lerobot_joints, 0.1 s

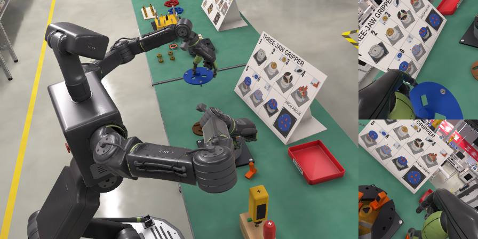R joints 116 56 -124 128 -133 57 -97, 477 -199 123, 13 3 -99, 99 8 13, 20, tips 15 22 124, 15 72 126, 7 43 73, -10 41 64, -22 40 58. L joints 76 44 -59 85 77 -82 0, 563 230 151, -14 9 -99, -80 57 17, 48, tips 15 -4 125, 15 -90 126, 6 -45 63, -10 -43 56, -22 -42 51. Torso joints 361. Base. Camera -37 -978 1003, 27 73 -63, 89 -44 -12
{"right_j1.pos": 116.3, "right_j2.pos": 56.4, "right_j3.pos": -124.3, "right_j4.pos": 127.5, "right_j5.pos": -133.0, "right_j6.pos": 56.7, "right_j7.pos": -96.5, "right_grip.pos": 21, "right_thumb_x.pos": 15.0, "right_thumb_y.pos": 22.4, "right_thumb_z.pos": 124.2, "right_index_x.pos": 14.9, "right_index_y.pos": 71.6, "right_index_z.pos": 125.7, "right_middle_x.pos": 6.5, "right_middle_y.pos": 43.0, "right_middle_z.pos": 73.2, "right_ring_x.pos": -10.1, "right_ring_y.pos": 41.1, "right_ring_z.pos": 64.2, "right_little_x.pos": -22.0, "right_little_y.pos": 39.6, "right_little_z.pos": 58.1, "left_j1.pos": 75.6, "left_j2.pos": 44.5, "left_j3.pos": -59.2, "left_j4.pos": 85.0, "left_j5.pos": 77.2, "left_j6.pos": -81.7, "left_j7.pos": 0.3, "left_grip.pos": 50, "left_thumb_x.pos": 15.1, "left_thumb_y.pos": -3.9, "left_thumb_z.pos": 124.9, "left_index_x.pos": 14.9, "left_index_y.pos": -89.7, "left_index_z.pos": 125.5, "left_middle_x.pos": 6.3, "left_middle_y.pos": -44.7, "left_middle_z.pos": 62.8, "left_ring_x.pos": -10.4, "left_ring_y.pos": -42.7, "left_ring_z.pos": 56.3, "left_little_x.pos": -21.8, "left_little_y.pos": -41.6, "left_little_z.pos": 51.4, "t1.pos": 360.9, "forward.pos": 0.0, "left.pos": 0.0, "turn_left.pos": 0.0}

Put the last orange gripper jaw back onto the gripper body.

{"right_j1.pos": 111.2, "right_j2.pos": 67.6, "right_j3.pos": -123.0, "right_j4.pos": 126.5, "right_j5.pos": -136.4, "right_j6.pos": 45.8, "right_j7.pos": -111.7, "right_grip.pos": 20, "right_thumb_x.pos": 15.0, "right_thumb_y.pos": 22.5, "right_thumb_z.pos": 124.2, "right_index_x.pos": 14.8, "right_index_y.pos": 71.0, "right_index_z.pos": 125.7, "right_middle_x.pos": 6.5, "right_middle_y.pos": 43.7, "right_middle_z.pos": 73.7, "right_ring_x.pos": -10.1, "right_ring_y.pos": 41.2, "right_ring_z.pos": 64.9, "right_little_x.pos": -21.6, "right_little_y.pos": 39.6, "right_little_z.pos": 58.5, "left_j1.pos": 75.8, "left_j2.pos": 44.4, "left_j3.pos": -59.2, "left_j4.pos": 84.8, "left_j5.pos": 77.2, "left_j6.pos": -81.8, "left_j7.pos": 0.2, "left_grip.pos": 35, "left_thumb_x.pos": 15.8, "left_thumb_y.pos": -24.1, "left_thumb_z.pos": 124.6, "left_index_x.pos": 16.1, "left_index_y.pos": -68.3, "left_index_z.pos": 124.6, "left_middle_x.pos": 6.3, "left_middle_y.pos": -44.8, "left_middle_z.pos": 62.7, "left_ring_x.pos": -10.6, "left_ring_y.pos": -43.0, "left_ring_z.pos": 56.1, "left_little_x.pos": -21.2, "left_little_y.pos": -40.9, "left_little_z.pos": 51.5, "t1.pos": 361.9, "forward.pos": 0.0, "left.pos": 0.0, "turn_left.pos": 0.0}
